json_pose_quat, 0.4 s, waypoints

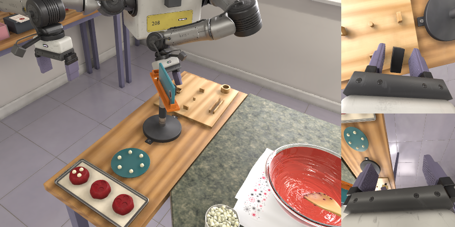R 362 -486 258, 10 -1 -100, -79 -62 -7, 94. L 305 -85 77, 55 11 -83, 20 -98 0, 50. Camera 1171 -523 724, -69 35 -63, 42 91 4
{"right": {"position": [0.362, -0.486, 0.258], "rotation": [0.015, -0.898, 0.438, -0.047], "gripper": 0.094}, "left": {"position": [0.305, -0.085, 0.077], "rotation": [0.029, -0.952, -0.094, -0.290], "gripper": 0.050}}

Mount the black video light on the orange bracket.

{"right": {"rotation": [0.015, -0.897, 0.439, -0.047]}, "left": {"position": [0.304, -0.085, 0.071], "rotation": [0.028, -0.952, -0.093, -0.290], "gripper": 0.010}}
